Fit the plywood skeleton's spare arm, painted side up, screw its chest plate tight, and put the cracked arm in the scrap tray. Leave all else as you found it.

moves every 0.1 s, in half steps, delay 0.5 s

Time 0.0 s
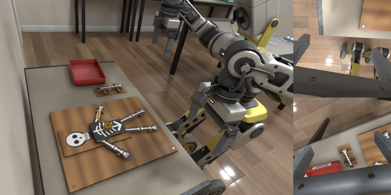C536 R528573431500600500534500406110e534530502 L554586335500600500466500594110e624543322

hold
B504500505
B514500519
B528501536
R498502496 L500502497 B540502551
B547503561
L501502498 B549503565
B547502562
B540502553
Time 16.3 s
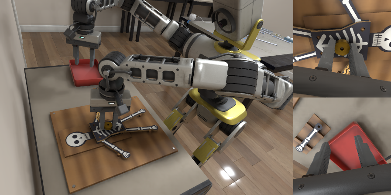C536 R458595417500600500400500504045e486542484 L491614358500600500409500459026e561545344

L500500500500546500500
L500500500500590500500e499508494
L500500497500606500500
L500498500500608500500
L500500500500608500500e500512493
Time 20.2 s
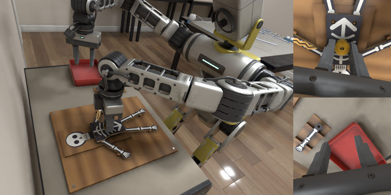C536 R458595417500600500400500504045e486542484 L491614358500600500546500411025e560558338

L500500500500390500500
L500500500498390499500
L500500500500392500500e500490503
L500500500500392500500
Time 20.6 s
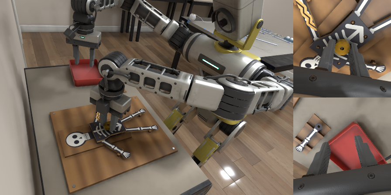C536 R458595417500600500400500504045e486542484 L491614358500600500596500472025e561557338

L500500500500392500500
L500500500500392500500e502488504
L500500500500392500500
L500500500500392500500
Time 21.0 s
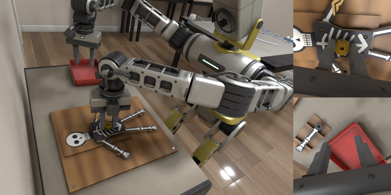C536 R458595417500600500400500504045e486542484 L491614358500600500586500551025e561555339

L500500500500392500500e500486507
L500500500500392500500
L500500500500392500500
L500500500500392500500e500488507
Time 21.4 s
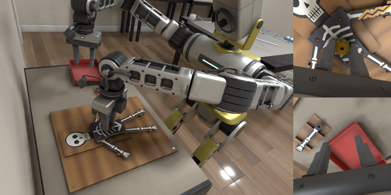C536 R458595417500600500400500504045e486542484 L491614358500600500523500597025e561552340

L500500500500392500500
L500500500500390500500
L500500500500390500500e500488507
L500500500500392500500
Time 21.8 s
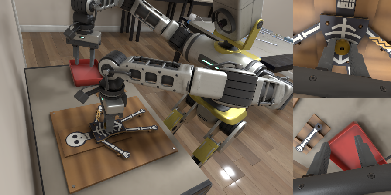C536 R458595417500600500400500504045e486542484 L491614358500600500445500583025e561550341

L500500500500392500500e500484510
L500500500500400500513
L500500500500438500500
L500500500500478500500
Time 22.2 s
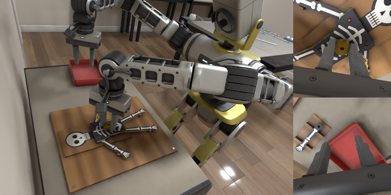C536 R458595417500600500400500504045e486542484 L491614358500600500401500517025e561548342

L500498500500496500500
hold
hold
hold
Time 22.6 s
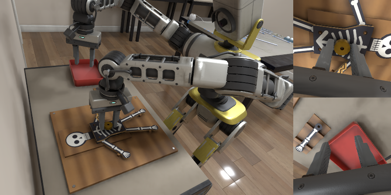C536 R458595417500600500400500504045e486542484 L491614358500600500412500452038e561545344

L500500500500546500500
L500500500500590500500e502508494
L501502498500606500500
L501500498500608500500
L500500500500608500500e500512493
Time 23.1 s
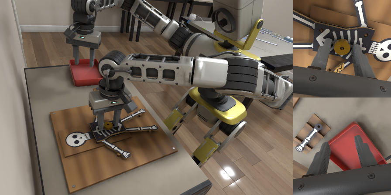C536 R458595417500600500400500504045e486542484 L491613358500600500413500450038e561545344

L497500500500608500500
L500500500500608500500e498508496
L501502498500608500500
L500500500500608500500
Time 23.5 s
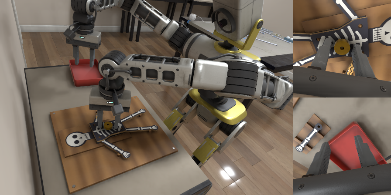C536 R458595417500600500400500504045e486542484 L491613358500600500401500511038e561548342

L500500500500608500500e498510496
L500500500500608500500
L500500500500608500500
L500500500500608500500e501510496
